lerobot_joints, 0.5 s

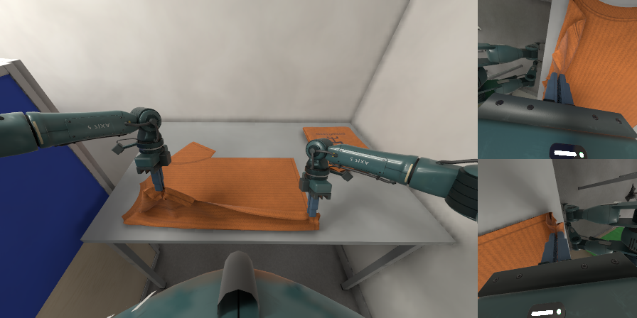R joints 72 40 -93 80 -83 94 -50, 420 -237 78, -45 1 -89, -89 0 45, 4. L joints 94 41 -111 82 -73 87 -52, 466 249 154, -31 1 -95, 95 0 -31, 3. Torso joints 433. Base. Head 0 42. Camera 113 0 587, 74 0 -67, 0 -100 0
{"right_j1.pos": 72.4, "right_j2.pos": 40.4, "right_j3.pos": -92.9, "right_j4.pos": 80.3, "right_j5.pos": -83.3, "right_j6.pos": 94.1, "right_j7.pos": -49.8, "right_grip.pos": 4, "left_j1.pos": 94.5, "left_j2.pos": 40.5, "left_j3.pos": -111.1, "left_j4.pos": 82.0, "left_j5.pos": -72.5, "left_j6.pos": 86.9, "left_j7.pos": -52.3, "left_grip.pos": 3, "t1.pos": 432.7, "forward.pos": 0.0, "left.pos": 0.0, "turn_left.pos": 0.0, "pan.pos": -0.1, "tilt.pos": 42.1}

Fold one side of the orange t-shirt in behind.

{"right_j1.pos": 72.3, "right_j2.pos": 40.4, "right_j3.pos": -92.9, "right_j4.pos": 80.3, "right_j5.pos": -83.3, "right_j6.pos": 94.1, "right_j7.pos": -49.8, "right_grip.pos": 1, "left_j1.pos": 94.5, "left_j2.pos": 40.6, "left_j3.pos": -111.1, "left_j4.pos": 82.0, "left_j5.pos": -72.5, "left_j6.pos": 86.9, "left_j7.pos": -52.3, "left_grip.pos": 0, "t1.pos": 432.7, "forward.pos": -0.1, "left.pos": 0.0, "turn_left.pos": 0.0, "pan.pos": -0.1, "tilt.pos": 42.1}
